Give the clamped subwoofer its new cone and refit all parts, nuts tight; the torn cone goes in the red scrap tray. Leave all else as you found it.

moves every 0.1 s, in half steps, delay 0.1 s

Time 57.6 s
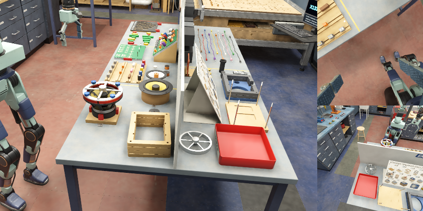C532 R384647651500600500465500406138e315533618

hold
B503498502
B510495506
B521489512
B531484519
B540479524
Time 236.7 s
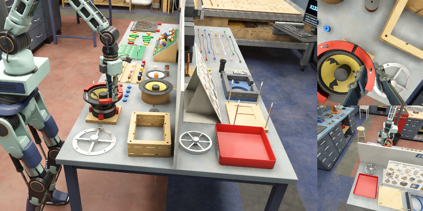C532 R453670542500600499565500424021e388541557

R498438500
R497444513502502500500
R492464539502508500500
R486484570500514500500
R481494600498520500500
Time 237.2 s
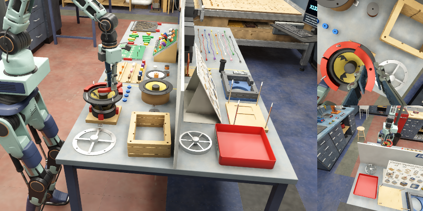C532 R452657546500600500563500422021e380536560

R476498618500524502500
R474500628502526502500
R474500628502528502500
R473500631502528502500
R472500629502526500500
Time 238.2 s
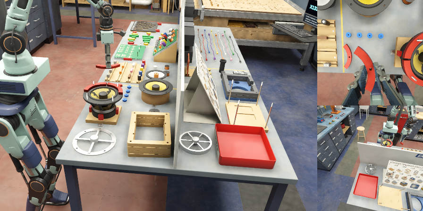C532 R439661611500600499519499402021e377535582

R494620540502526500500
R499626523502526500500
R500612510502522500500
R500592502502514500500
R502562498
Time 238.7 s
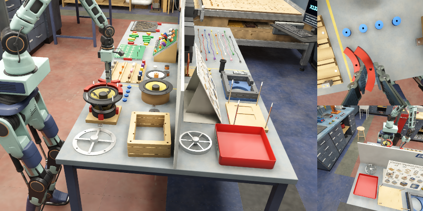C532 R437692623499600500495500400021e394549596

R501538496500502498500
R502520498
hold
hold
R500504500500500500513
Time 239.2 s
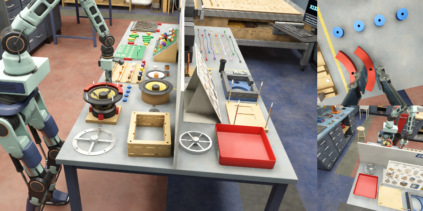C532 R437702623500600500493500400021e399555600

hold
hold
hold
R500496498
R500482500
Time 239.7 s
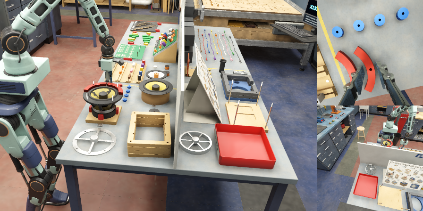C532 R437703623500600500493500400034e400555600

R500464500500502500500
R500438498500512500500
R501414494500524500500
R504394483500530500500
R510384471500534502500
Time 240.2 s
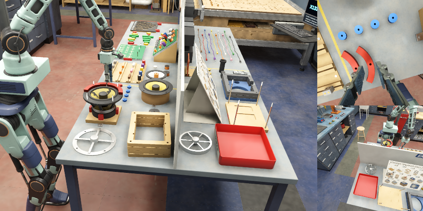C532 R437690622500600500484500401034e392547596

R516390452500534502500
R525402433500536502500
R532428411500536502500
R539454394500536500500
R543478385498534500500
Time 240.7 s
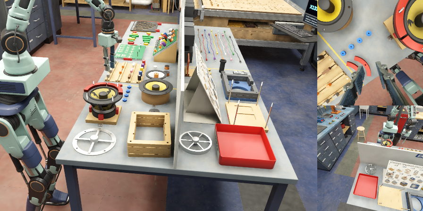C532 R443662607500600501452501412034e377536585

R542492383498534500500
R538502392498532500500
R535504407500526500500
R525504433500520500500
R516506458498514500500
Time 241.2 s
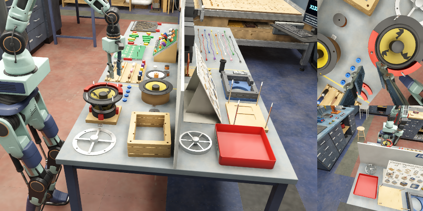C532 R453660578500600501428500430034e381537577

R506504480
hold
hold
hold
hold
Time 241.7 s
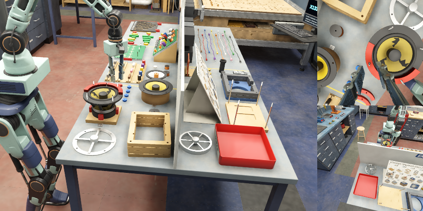C532 R455660572500600500424500435034e384538576

R502512500
R504524499
R504532499
R502534502
R500532500
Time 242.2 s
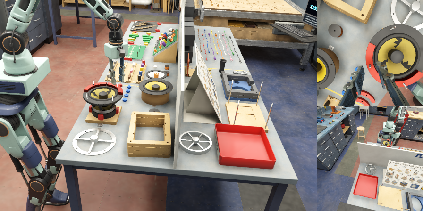C532 R456664572500600500424500435034e386539576

R500526500
R500516500
hold
hold
hold
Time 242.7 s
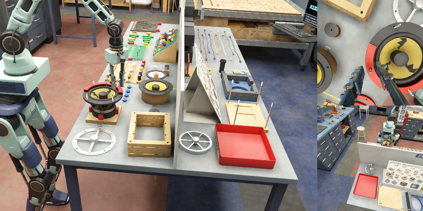C532 R456670572500600500424500435034e390541577

R500500500500500500481
hold
hold
hold
hold
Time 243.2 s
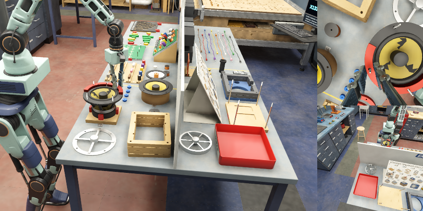C532 R456670572500600500424500435021e390541577

R500500500500500500491
R500490500
R500470500
R500450500
R500440500
